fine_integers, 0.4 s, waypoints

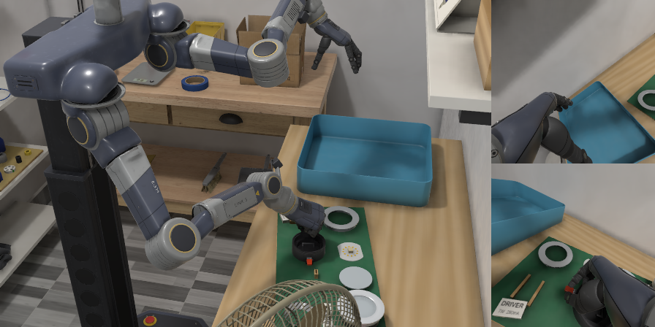R 497 52 863, -5 32 -95, 98 18 1, 2, tips 15 34 124, 16 58 126, 6 45 64, -10 43 57, -22 41 51. L 512 400 1181, 0 0 -100, -100 0 0, 96, tips 15 12 123, 21 -106 124, 4 -106 125, -13 -107 122, -28 -104 102. Base. Camera 650 -1193 1839, -21 82 -52, 97 23 -2
49746,5160,86266,-18461,-22056,-3146,194,1533,3432,12421,1577,5758,12590,641,4495,6383,-1026,4250,5657,-2170,4146,5144,51243,39982,118099,22211,-22205,-29,9600,1507,1200,12308,2107,-10566,12423,400,-10619,12530,-1252,-10691,12154,-2812,-10437,10222,0,0,0

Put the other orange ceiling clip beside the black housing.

49743,5164,86063,-18461,-22059,-3159,0,1636,4265,12181,1685,4905,12278,633,4434,6434,-1051,4223,5679,-2102,4060,5218,51245,39964,118105,22209,-22204,-29,9600,1507,1199,12309,2107,-10565,12424,400,-10619,12530,-1251,-10691,12154,-2811,-10437,10222,14,-4,2
